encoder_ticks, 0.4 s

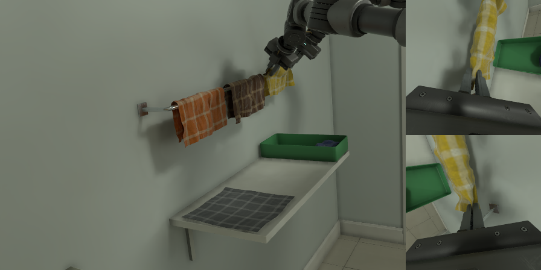R joints 119 42 -119 86 -49 -9 43, 737 -369 1178, 71 1 -71, 71 1 71, 2. L joints 104 -18 -98 42 -50 -8 53, 737 -181 1176, 66 -38 -65, -71 0 -71, 10. Torso joints 784. Base. Camera 41 1253 1339, 57 -79 -23, -82 -56 -12
3401,2529,691,3022,1492,1950,2534,2,3231,1845,931,2521,1483,1958,2653,10,784,0,0,2048

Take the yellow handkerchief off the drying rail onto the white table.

3404,2530,692,3025,1488,1951,2535,4,3235,1849,935,2533,1477,1952,2659,5,784,0,0,2048
